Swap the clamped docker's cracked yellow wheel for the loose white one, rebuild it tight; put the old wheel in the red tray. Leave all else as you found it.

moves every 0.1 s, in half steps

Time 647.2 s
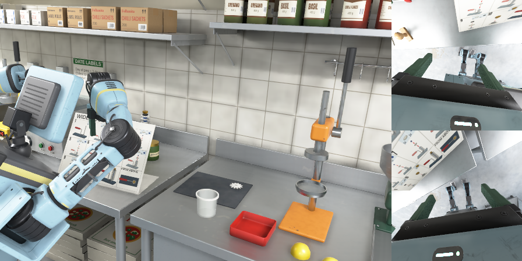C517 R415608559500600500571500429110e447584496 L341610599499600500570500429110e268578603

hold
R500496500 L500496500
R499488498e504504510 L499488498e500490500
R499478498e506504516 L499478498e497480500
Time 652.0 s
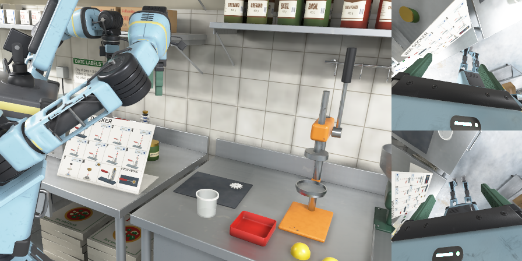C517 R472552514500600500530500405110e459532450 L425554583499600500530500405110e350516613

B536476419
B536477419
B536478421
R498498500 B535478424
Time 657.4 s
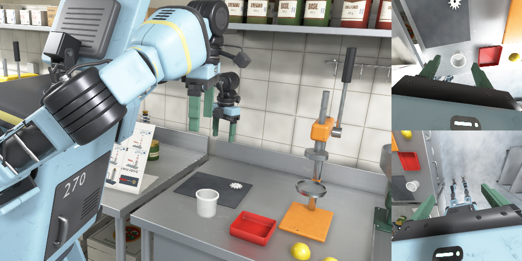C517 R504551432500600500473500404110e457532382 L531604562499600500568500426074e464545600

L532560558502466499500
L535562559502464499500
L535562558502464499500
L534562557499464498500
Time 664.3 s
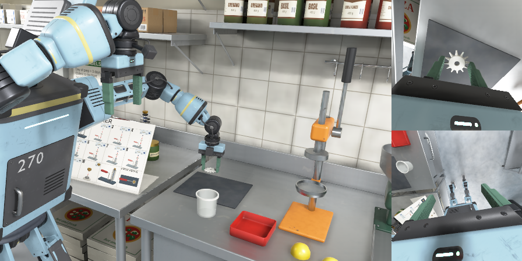C517 R454551458500600500461500408110e405532412 L522658610500600500595500468056e458564617

B450522482
B456519485
B465515488
L503500497 B474511491
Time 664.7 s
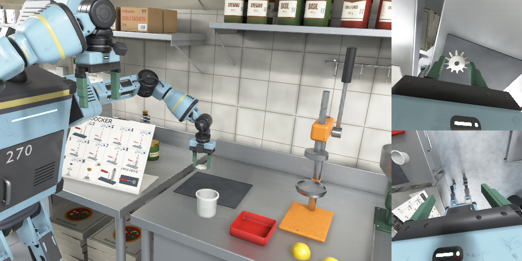C517 R438551469500600500457500410110e386532426 L513658617500600499593500464056e448564628

B484506494
hold
hold
hold
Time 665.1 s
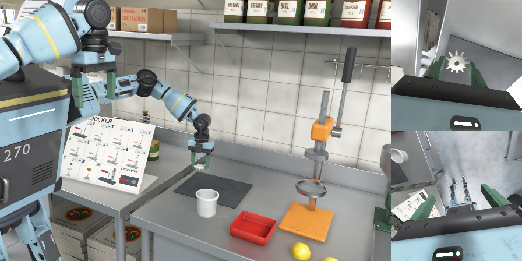C517 R437552469500600500456500410110e382532428 L512658617500600500593500464056e446564630

hold
hold
hold
hold
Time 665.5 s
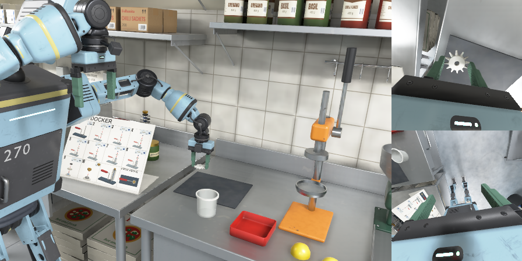C517 R436551470500600500456500410110e382532428 L512658618500600500593500464056e447564630

hold
L504510496
L507520490
L511534483
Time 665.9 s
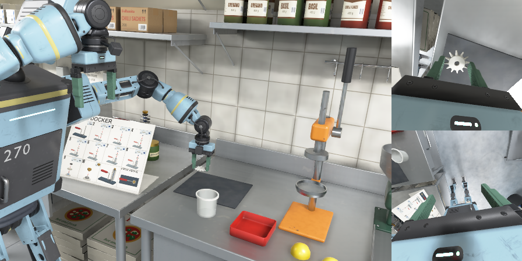C517 R437551470500600500456500410110e382532428 L513661616500600500593500464056e448565628

L514542480
L510538485
L506526492
L504516496
